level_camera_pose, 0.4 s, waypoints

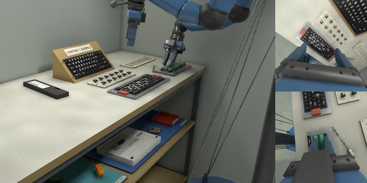R 181 397 1623, -28 81 -52, -87 0 48, 26. L -14 237 1338, -10 99 8, -6 -9 99, 94. Base. Camera 443, 2 32 95, 100 -7 0
R545599656472581448413500548026 L496559585490599508494491599094 B500500500

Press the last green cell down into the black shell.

R545601656469581450415500552034 L496560585491599508493491599094
